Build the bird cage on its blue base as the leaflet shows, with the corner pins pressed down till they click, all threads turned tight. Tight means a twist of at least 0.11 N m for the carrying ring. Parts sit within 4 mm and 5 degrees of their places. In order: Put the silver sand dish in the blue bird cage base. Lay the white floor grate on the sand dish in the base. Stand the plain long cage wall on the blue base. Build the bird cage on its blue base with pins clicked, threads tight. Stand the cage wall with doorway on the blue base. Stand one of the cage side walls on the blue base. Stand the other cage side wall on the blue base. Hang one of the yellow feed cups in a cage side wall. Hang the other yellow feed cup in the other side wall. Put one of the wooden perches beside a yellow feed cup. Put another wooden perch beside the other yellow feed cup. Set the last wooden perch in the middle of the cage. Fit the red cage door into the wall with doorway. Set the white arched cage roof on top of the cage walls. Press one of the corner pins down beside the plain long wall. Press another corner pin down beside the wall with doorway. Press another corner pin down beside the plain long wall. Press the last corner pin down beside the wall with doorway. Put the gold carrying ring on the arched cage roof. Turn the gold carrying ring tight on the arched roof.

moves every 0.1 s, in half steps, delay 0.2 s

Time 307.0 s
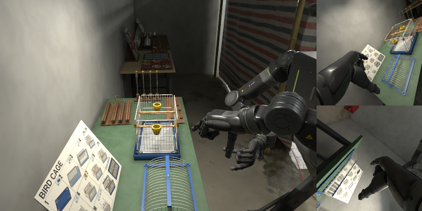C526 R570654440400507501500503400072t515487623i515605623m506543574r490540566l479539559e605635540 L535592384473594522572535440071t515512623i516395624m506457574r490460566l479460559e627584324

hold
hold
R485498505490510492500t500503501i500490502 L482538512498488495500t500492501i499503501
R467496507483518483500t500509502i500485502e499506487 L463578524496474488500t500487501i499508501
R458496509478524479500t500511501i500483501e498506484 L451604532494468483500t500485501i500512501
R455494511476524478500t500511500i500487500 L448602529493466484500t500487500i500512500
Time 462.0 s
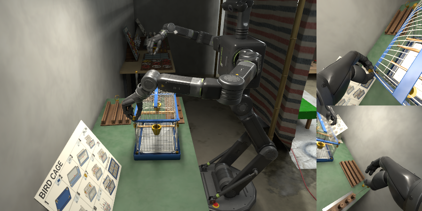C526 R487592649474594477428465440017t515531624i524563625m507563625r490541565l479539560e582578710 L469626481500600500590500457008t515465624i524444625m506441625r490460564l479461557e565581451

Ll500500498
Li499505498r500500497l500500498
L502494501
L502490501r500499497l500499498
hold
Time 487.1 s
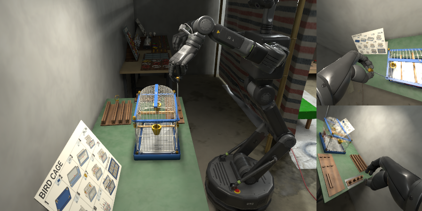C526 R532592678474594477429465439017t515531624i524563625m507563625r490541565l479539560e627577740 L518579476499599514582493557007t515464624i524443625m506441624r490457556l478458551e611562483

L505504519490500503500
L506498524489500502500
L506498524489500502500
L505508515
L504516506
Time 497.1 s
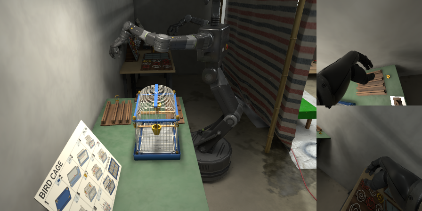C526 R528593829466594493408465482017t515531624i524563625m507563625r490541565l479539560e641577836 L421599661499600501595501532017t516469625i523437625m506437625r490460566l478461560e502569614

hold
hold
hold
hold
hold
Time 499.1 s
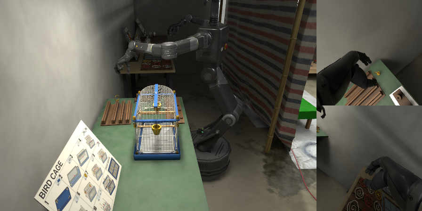C526 R528592831466594493408465482017t515531624i524563625m507563625r490541565l479539560e641577838 L431634658500600501597501476054t515488625i523419625m506418625r490460566l478461560e514578600

L460570470500538500500
L452570469500538500500e470518533
L450568468499538502500
L448564469499538502500
L451564470499538502500
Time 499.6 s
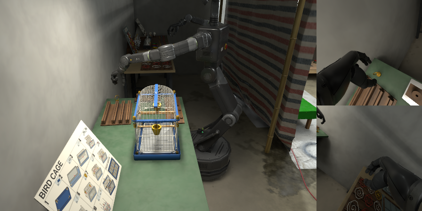C526 R528592831466594493408465482017t515531624i524563625m507563625r490541565l479539560e641577838 L420652650500600501584500446054t515488625i523419625m506418625r490460566l478461560e509583607

L469542480499526502500
L489518489
hold
hold
hold
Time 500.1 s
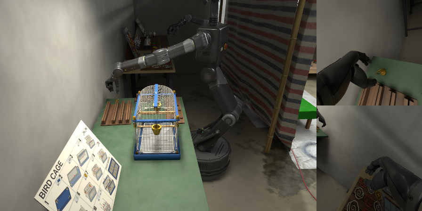C526 R528592831466594493408465482017t515531624i524563625m507563625r490541565l479539560e641577838 L413661646500600500573500432054t515488625i523419625m506418625r490460566l478461560e503591617

hold
hold
hold
L507526509
L512554518500498500500
L514566518
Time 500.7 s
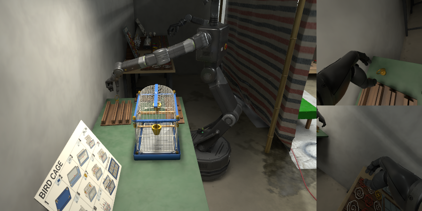C526 R528592831466594493408465482017t515531624i524563625m507563625r490541565l479539560e641577838 L414661646500600500573500432054t515488625i523419625m506418625r490460566l478461560e503591617

L510554513
L506542507500498500500
L503532503
L503526499
L502526501
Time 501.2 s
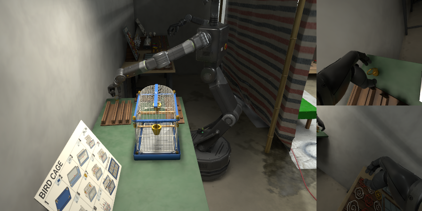C526 R528592831466594493408465482017t515531624i524563625m507563625r490541565l479539560e641577838 L416675649500600500574500433054t515488625i523419625m506418625r490460566l478461560e502598620

L503526499
L502524501
L502514501
hold
hold
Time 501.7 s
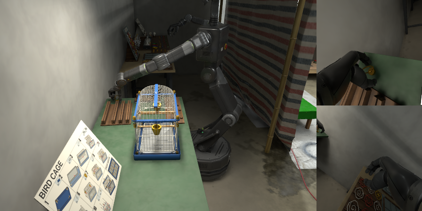C526 R528592831466594493408465482017t515531624i524563625m507563625r490541565l479539560e641577838 L416682649500600500574500433054t515488625i523419625m506418625r490460566l478461560e502602624

Lt500496500i500503500m500503500
Lt500494500i500505500m500505500
Lm500505500
Lt500495500i500505500m500505500
Lt500496500i500505500m500505500
Lt500495500i500505500m500505500
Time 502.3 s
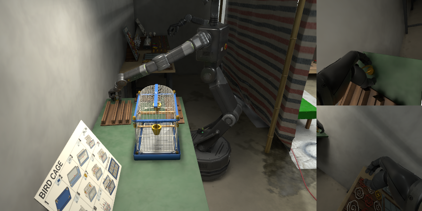C526 R528592831466594493408465482017t515531624i524563625m507563625r490541565l479539560e641577838 L416682649500600500574500433045t515483625i523423625m506423625r490460566l478461560e502602624

Lt500495500i500504500m500505500
Lt500495500i500504500m500505500
Lt500495500i500504500m500505500
Lt500494500i500504500m500505500
Lt500494499i500504500m500505500
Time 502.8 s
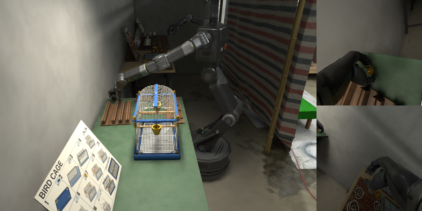C526 R528592831466594493408465482017t515531624i524563625m507563625r490541565l479539560e641577838 L416682649500600500574500433030t515476625i523430625m506431625r490460566l478461560e502602624

Lt500494499i500504500m500505500
Lt500499500i500504500m500505500
Lt500497499i500501500m500502499
Lt501487496i499505498m500505497r500500498l501499498
Lt502478493i499508497m500508496r500500497
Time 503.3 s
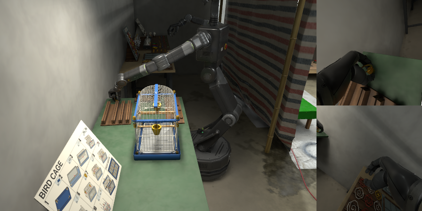C526 R528592831466594493408465482017t515531624i524563625m507563625r490541565l479539560e641577838 L416682649500600500574500433021t515472625i524435626m506436626r490460566l478461560e502602624

Lt502477492i499510497m500510496l501500497
Li499511497r500500497l501500497
Lm499511496r500500497
Lr500500497l500500498
Lr500500497l500500498
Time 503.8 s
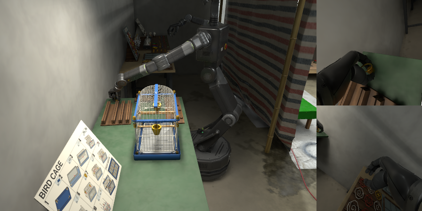C526 R528592831466594493408465482017t515531624i524563625m507563625r490541565l479539560e641577838 L416682649500600500574500433018t516468624i524435625m507436625r490460562l479461556e502602624

hold
L503488499r500499497l500499498
L503474499
L501448498e504462474
L503420499t501480493r499499498l500499498
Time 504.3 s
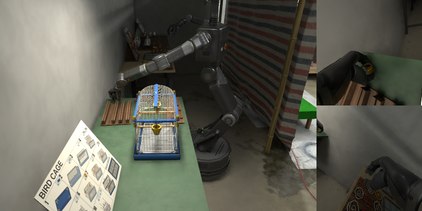C526 R528592831466594493408465482017t515531624i524563625m507563625r490541565l479539560e641577838 L416680649500600500574500433017t516468624i524435625m506437625r490459558l479460553e502601623

L503398499
L503384499
L503378499r500498499
L503376499
L503376499e511450476
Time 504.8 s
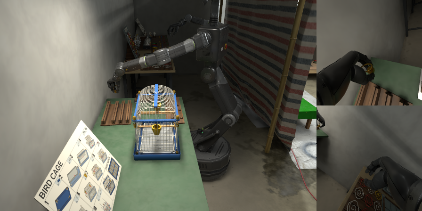C526 R528592831466594493408465482017t515531624i524563625m507563625r490541565l479539560e641577838 L416657649500600500574500433017t516469624i524435625m506437625r490458556l478459551e504588613

L502376501
L502376501
L503376499
L503378499
L502376501
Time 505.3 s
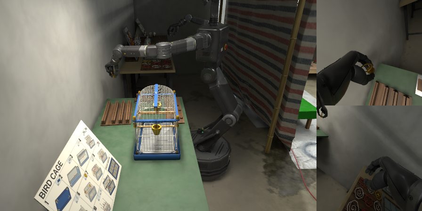C526 R528592831466594493408465482017t515531624i524563625m507563625r490541565l479539560e641577838 L416627649500600500574500433017t516469624i524435625m506437625r490457556l478459551e506578609

L502376501
L504376501e489454517
L504402501e492460516
L502446501e496480511
hold
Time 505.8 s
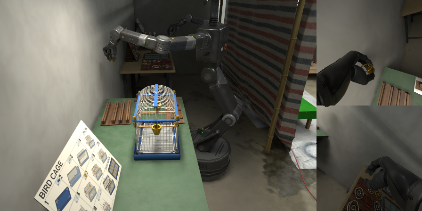C526 R528592831466594493408465482017t515531624i524563625m507563625r490541565l479539560e641577838 L416598649500600500574500433017t516469624i524435625m506437625r490457556l478459551e505568612

hold
hold
hold
hold
hold
Lt500480493i498512496
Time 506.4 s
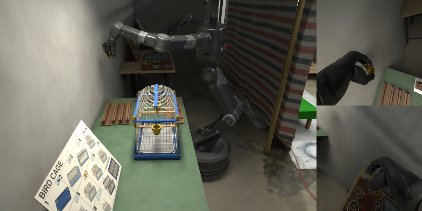C526 R528592831466594493408465482017t515531624i524563625m507563625r490541566l479539560e641577838 L416596649500600500574500433017t516469624i524435625m506437625r490457556l478459551e504568613

hold
B498502500
B494507500
B490512500
B486516500
B482520500
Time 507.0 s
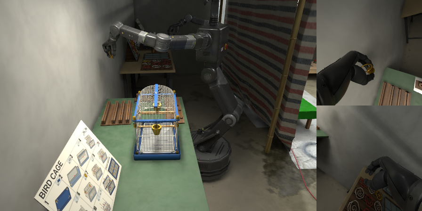C526 R529593828466594493408465483017t515531624i524563625m507563625r490541565l479539560e642577834 L416596647500600500574500433017t515469624i524436625m506437625r490457556l478459551e505568609

B478525500
B474529500
B471533500
B468537501
B465540501
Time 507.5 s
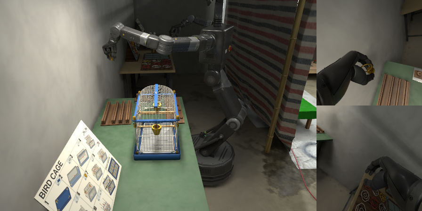C526 R533592809466594493408465482017t515531624i524563625m507563625r490541565l479539560e646577816 L421596628500600500574500433017t515469624i524436625m506437625r490457556l478459551e509568591

L501498496 B462543500
B460546500
B457549500
B456550500
B454552500
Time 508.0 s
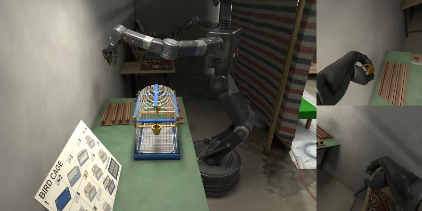C526 R539592781466594493408465482017t515531624i524563625m507563625r490541565l479539560e651577792 L427596599500600500574500433017t515469624i524436625m506437625r490457556l478459551e514568566

B453553501
B452555501
B452555500
Lt502480493i497512496 B452554500
B452554500
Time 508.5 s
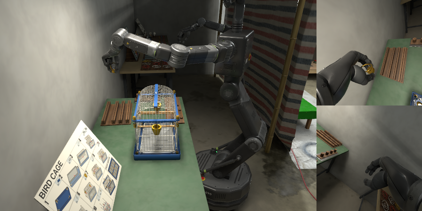C526 R548592739466594493408465482017t515531624i524563625m507563625r490541565l479539560e660577747 L436596557500600500575500433017t515469624i524436625m506437625r490457556l478459551e524568521

B452555501
B454553501
B455551500
B456550500
B458547500
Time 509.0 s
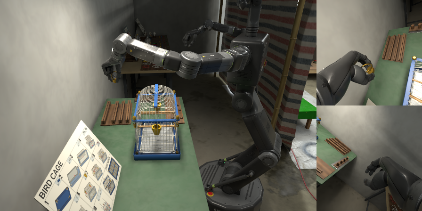C526 R556592701466594493408465482017t515531624i524563625m507563625r490541565l479539560e668577709 L444596519500600500575500433017t515469624i523436625m506437625r490457556l478459551e532568483

B461545500
B463542500
B466539501
B469535501
B472532500
